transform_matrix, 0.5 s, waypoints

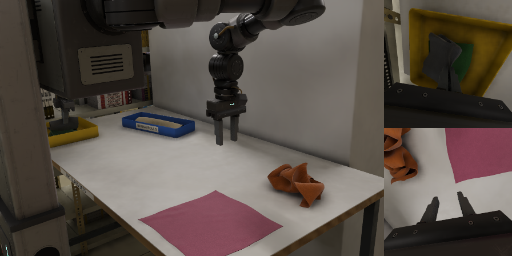R 418 -125 162, 0 0 -100, -100 2 0, 45. L 245 745 80, 0 32 -95, -2 -95 -32, 3. Base. Camera -288 -893 514, 58 76 -29, 79 -61 -4
right matrix: -0.021 -1.000 -0.005 0.418 -1.000 0.021 0.000 -0.125 0.000 0.005 -1.000 0.162; gripper: 0.045
left matrix: 1.000 -0.017 0.004 0.245 -0.018 -0.946 0.325 0.745 -0.002 -0.325 -0.946 0.080; gripper: 0.003
base: 0.000 0.000 0.000

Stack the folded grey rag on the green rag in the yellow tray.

left matrix: 1.000 -0.013 0.009 0.245 -0.015 -0.883 0.470 0.713 0.002 -0.470 -0.883 0.047; gripper: 0.000
